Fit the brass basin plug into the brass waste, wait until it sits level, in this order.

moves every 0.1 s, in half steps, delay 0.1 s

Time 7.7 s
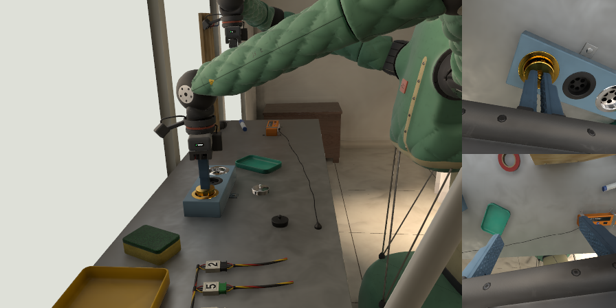C518 R503536567500600500500500600110e548500684 L482588456500600500499500600007e591486407

L503508502
L503508502
hold
hold
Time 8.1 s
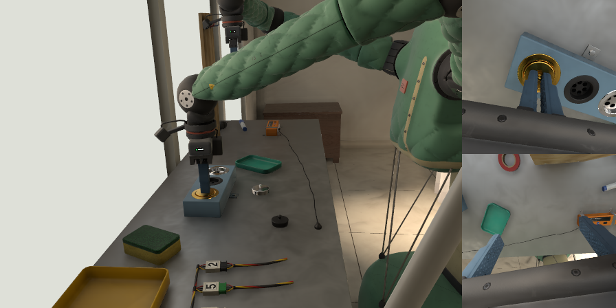C518 R503536567500600500500500600110e548500684 L482590456500600500499500600007e591487407

hold
hold
L505494503500500500523
hold
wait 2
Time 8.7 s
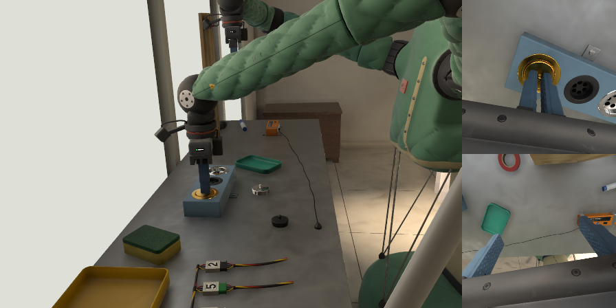C518 R503536567500600500500500600110e548500684 L482590456499600500499500600017e591487407

L502494501498500499540
L502486501498500499540
L501470503500500500540
L505446503500500500540
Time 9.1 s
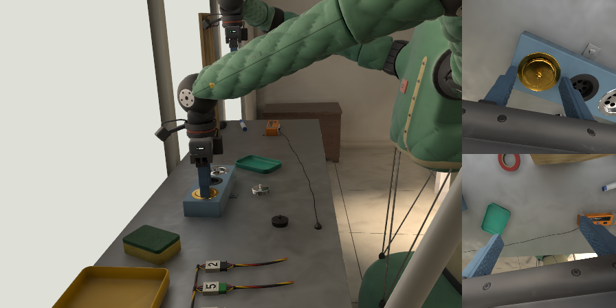C518 R503536567500600500500500600110e548500684 L482589456500600500499500600070e591486408

L511428504e509490500
L527412509
L541406512
L547412515
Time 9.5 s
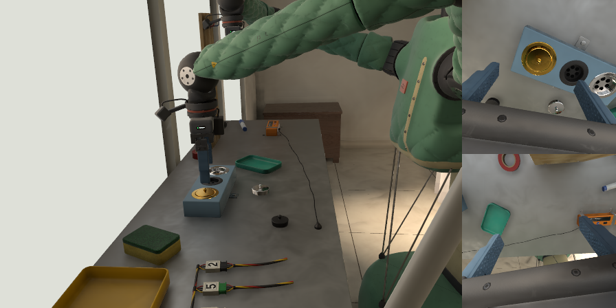C518 R503536567500600500500500600110e548500684 L485576457500600500499500600110e596483406

L545428514
L534450510
L523466508
L513482505
